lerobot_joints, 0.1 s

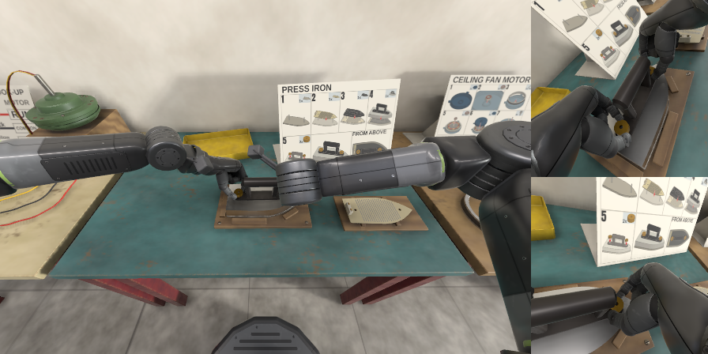R joints 106 27 -100 121 -126 94 -44, 488 -55 72, 16 23 -96, 81 -58 0, 9, tips 15 31 124, 15 64 125, 7 45 63, -10 41 57, -21 41 52. L joints 114 47 -111 110 97 -37 25, 487 81 72, -19 -22 -96, -75 66 0, 9, tips 15 -31 124, 16 -65 125, 6 -45 63, -10 -42 56, -22 -42 51. Torso joints 179. Base. Head 0 37. Camera 165 3 480, 68 0 -73, 0 -100 0
{"right_j1.pos": 106.4, "right_j2.pos": 26.9, "right_j3.pos": -99.8, "right_j4.pos": 120.8, "right_j5.pos": -126.2, "right_j6.pos": 94.4, "right_j7.pos": -43.8, "right_grip.pos": 9, "right_thumb_x.pos": 15.3, "right_thumb_y.pos": 30.6, "right_thumb_z.pos": 124.0, "right_index_x.pos": 15.1, "right_index_y.pos": 64.2, "right_index_z.pos": 124.8, "right_middle_x.pos": 7.0, "right_middle_y.pos": 44.6, "right_middle_z.pos": 63.4, "right_ring_x.pos": -10.1, "right_ring_y.pos": 41.1, "right_ring_z.pos": 57.3, "right_little_x.pos": -21.4, "right_little_y.pos": 40.5, "right_little_z.pos": 51.8, "left_j1.pos": 114.0, "left_j2.pos": 46.9, "left_j3.pos": -110.9, "left_j4.pos": 110.1, "left_j5.pos": 97.3, "left_j6.pos": -36.8, "left_j7.pos": 24.6, "left_grip.pos": 9, "left_thumb_x.pos": 15.2, "left_thumb_y.pos": -31.0, "left_thumb_z.pos": 124.2, "left_index_x.pos": 15.9, "left_index_y.pos": -64.7, "left_index_z.pos": 124.8, "left_middle_x.pos": 6.4, "left_middle_y.pos": -44.6, "left_middle_z.pos": 63.2, "left_ring_x.pos": -9.7, "left_ring_y.pos": -42.3, "left_ring_z.pos": 55.8, "left_little_x.pos": -22.0, "left_little_y.pos": -42.1, "left_little_z.pos": 51.3, "t1.pos": 179.2, "forward.pos": 0.0, "left.pos": 0.0, "turn_left.pos": 0.0, "pan.pos": 0.0, "tilt.pos": 37.2}

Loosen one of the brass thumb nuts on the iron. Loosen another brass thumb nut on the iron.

{"right_j1.pos": 107.4, "right_j2.pos": 37.9, "right_j3.pos": -100.8, "right_j4.pos": 123.7, "right_j5.pos": -128.3, "right_j6.pos": 72.2, "right_j7.pos": -71.0, "right_grip.pos": 0, "right_thumb_x.pos": 16.7, "right_thumb_y.pos": 44.2, "right_thumb_z.pos": 120.0, "right_index_x.pos": 16.9, "right_index_y.pos": 53.1, "right_index_z.pos": 121.4, "right_middle_x.pos": 6.9, "right_middle_y.pos": 45.0, "right_middle_z.pos": 62.7, "right_ring_x.pos": -10.6, "right_ring_y.pos": 41.5, "right_ring_z.pos": 56.9, "right_little_x.pos": -21.0, "right_little_y.pos": 40.4, "right_little_z.pos": 51.8, "left_j1.pos": 117.2, "left_j2.pos": 47.2, "left_j3.pos": -113.5, "left_j4.pos": 117.3, "left_j5.pos": 74.6, "left_j6.pos": -39.1, "left_j7.pos": 59.6, "left_grip.pos": 0, "left_thumb_x.pos": 15.3, "left_thumb_y.pos": -43.5, "left_thumb_z.pos": 120.7, "left_index_x.pos": 16.8, "left_index_y.pos": -53.8, "left_index_z.pos": 121.3, "left_middle_x.pos": 6.4, "left_middle_y.pos": -44.6, "left_middle_z.pos": 63.2, "left_ring_x.pos": -9.8, "left_ring_y.pos": -42.1, "left_ring_z.pos": 56.4, "left_little_x.pos": -21.5, "left_little_y.pos": -41.7, "left_little_z.pos": 51.6, "t1.pos": 177.4, "forward.pos": 0.0, "left.pos": 0.0, "turn_left.pos": 0.0, "pan.pos": 0.0, "tilt.pos": 37.2}
